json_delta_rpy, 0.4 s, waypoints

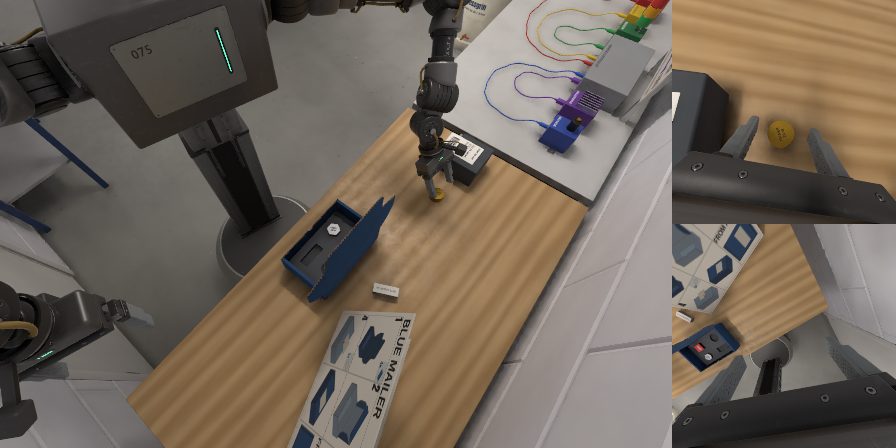R 557 -300 445, 0 0 -100, 0 -100 0, 110. L 472 503 62, 52 11 -85, 20 -98 0, 68. Base. Camera 776 -47 927, -38 22 -90, 53 85 -2

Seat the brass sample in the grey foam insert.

{"right": {"position": {"x": 0.0, "y": 0.1, "z": 0.0}}, "left": {"position": {"x": 0.0, "y": -0.4, "z": -35.9}}}
